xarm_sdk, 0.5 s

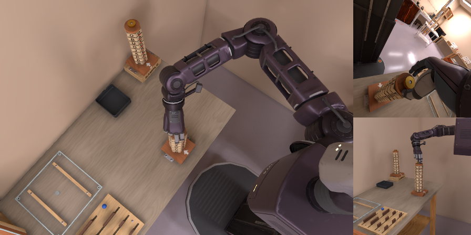R 398 -4 274, 0 0 -100, -65 76 0, 43, tips 12 12 105, 20 67 105, 5 67 105, -9 34 55, -18 33 50. Base. Camera 263 178 1083, 20 -25 -95, -79 -61 0
arm.set_servo_cartesian([397.6, -3.7, 274.3, 179.8, 0.2, -139.3])
arm.set_gripper_position(455)
arm.move_thumb(11.5, 11.6, 104.6)
arm.move_index(19.7, 67.2, 105.4)
arm.move_middle(5.3, 67.3, 105.3)
arm.move_ring(-8.7, 33.8, 55.2)
arm.move_little(-18.1, 32.8, 50.1)
base.move(0.0, 0.0, 0.0)

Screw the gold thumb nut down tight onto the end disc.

arm.set_servo_cartesian([399.3, -2.5, 273.4, 180.2, 0.0, -96.8])
arm.set_gripper_position(364)
arm.move_thumb(12.6, 14.0, 104.2)
arm.move_index(19.7, 64.8, 105.9)
arm.move_middle(5.3, 65.0, 105.8)
arm.move_ring(-7.7, 33.8, 55.2)
arm.move_little(-18.1, 32.8, 50.6)
base.move(-0.1, 0.0, 0.0)
